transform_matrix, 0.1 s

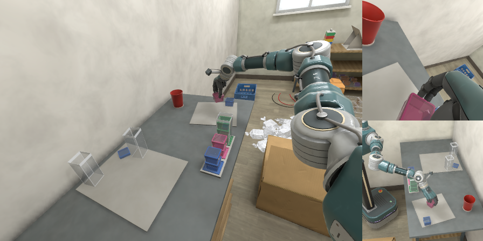R 80 -823 128, 5 -1 -100, 4 -100 1, 49, tips 15 15 124, 24 79 126, 7 79 125, -10 43 56, -22 42 51. Base. Camera 339 59 577, -2 -83 -56, -99 11 -13
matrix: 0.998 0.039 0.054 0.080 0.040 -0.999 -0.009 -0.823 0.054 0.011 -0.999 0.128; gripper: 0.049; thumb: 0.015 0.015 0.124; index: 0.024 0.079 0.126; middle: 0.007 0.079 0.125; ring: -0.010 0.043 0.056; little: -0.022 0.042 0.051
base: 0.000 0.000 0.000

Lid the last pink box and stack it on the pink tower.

matrix: 0.948 0.313 0.059 0.092 0.313 -0.950 0.014 -0.784 0.061 0.005 -0.998 0.150; gripper: 0.034; thumb: 0.019 0.060 0.108; index: 0.021 0.055 0.120; middle: 0.006 0.057 0.118; ring: -0.011 0.042 0.056; little: -0.021 0.041 0.051
